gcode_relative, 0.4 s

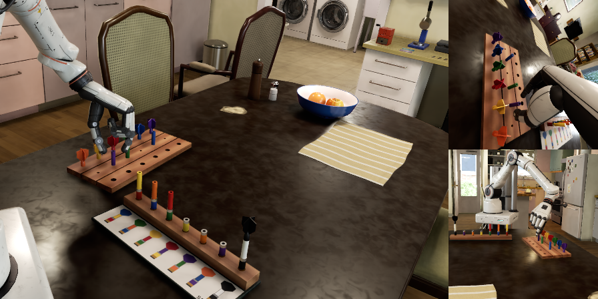R 460 447 74, -5 -25 -97, 99 -17 -1, 21, tips 22 37 176, 22 96 178, 9 62 105, -14 57 94, -31 56 85. Camera 102 -638 659, 50 74 -45, 85 -51 11

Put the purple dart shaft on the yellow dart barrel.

G91 G1 X-0.5 Y0.4 Z-10.4 A0.0 B0.0 C0.0 S13.0
M100 (thumb) 0.2 3.8 0.0
M100 (index) 0.3 -4.4 0.1
